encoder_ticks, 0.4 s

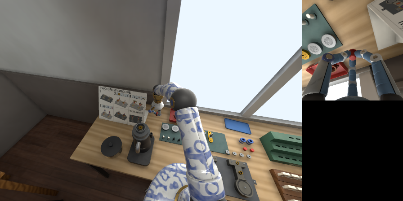R joints -24 55 5 74 -6 51 -5, 577 252 120, 2 0 -100, 83 57 1, 11, tips 0 -13 146, 12 7 146, -12 6 146. Torso joints 579. Base. Camera 19 170 845, 68 16 -71, 23 -97 0
1780,2671,2101,2885,1984,2630,1995,11,0,-13,146,12,7,146,-12,6,146,579,0,0,2048

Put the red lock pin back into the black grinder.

1799,2492,2168,3078,1947,2628,1832,12,0,8,133,-14,-8,126,16,-9,125,579,0,0,2048
